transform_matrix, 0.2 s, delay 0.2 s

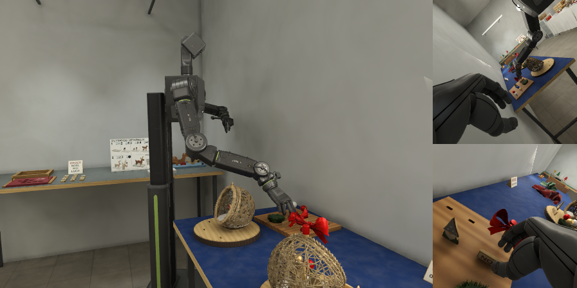R 530 -431 66, 22 12 -97, 55 -83 3, 24, tips 13 21 104, 20 58 105, 5 58 105, -8 34 56, -18 33 50. L 243 332 365, 14 -40 -91, -31 85 -42, 22, tips 12 -22 104, 20 -56 106, 5 -57 105, -8 -34 56, -18 -33 50. Base. Camera 372 -1632 473, -10 99 -10, 99 10 -2
right matrix: 0.804 0.551 0.224 0.530 0.539 -0.834 0.117 -0.431 0.252 0.027 -0.967 0.066; gripper: 0.024; thumb: 0.013 0.021 0.104; index: 0.020 0.058 0.105; middle: 0.005 0.058 0.105; ring: -0.008 0.034 0.056; little: -0.018 0.033 0.050
left matrix: -0.939 -0.314 0.139 0.243 -0.343 0.852 -0.396 0.332 0.006 -0.419 -0.908 0.365; gripper: 0.022; thumb: 0.012 -0.022 0.104; index: 0.020 -0.056 0.106; middle: 0.005 -0.057 0.105; ring: -0.008 -0.034 0.056; little: -0.018 -0.033 0.050
base: 0.000 0.000 0.000

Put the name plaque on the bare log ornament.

right matrix: 0.802 0.551 0.228 0.531 0.540 -0.834 0.117 -0.433 0.255 0.030 -0.967 0.064; index: 0.020 0.057 0.105; ring: -0.009 0.033 0.055; little: -0.017 0.033 0.050
left matrix: -0.939 -0.314 0.139 0.243 -0.343 0.852 -0.395 0.332 0.006 -0.419 -0.908 0.365; index: 0.020 -0.057 0.106; ring: -0.008 -0.034 0.055
